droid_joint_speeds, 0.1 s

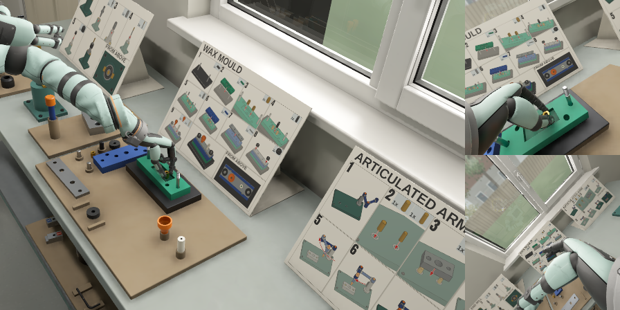R joints 126 51 -65 132 -140 80 -13, 352 100 502, 20 96 -18, 88 -26 -40, 81, tips 13 -10 103, 18 89 104, 3 90 105. L joints 60 56 -64 95 53 -64 112, 605 206 66, 15 -31 -94, -92 -38 -2, 1, tips 14 -29 105, 13 -49 105, 5 -37 58. Torso joints 242. Camera 419 -736 827, 28 76 -59, 95 -29 9

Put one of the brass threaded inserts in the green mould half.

[0.00, 0.00, 0.00, 0.00, 0.00, 0.00, 0.00, 0.00, 0.000, 0.000, 0.000, 0.000, 0.000, 0.000, 0.000, 0.000, 0.000, -0.01, -0.01, 0.00, -0.02, -0.02, 0.02, 0.00, 1.00, 0.000, 0.000, 0.000, 0.000, 0.000, 0.000, 0.000, 0.000, 0.000, 0.000]
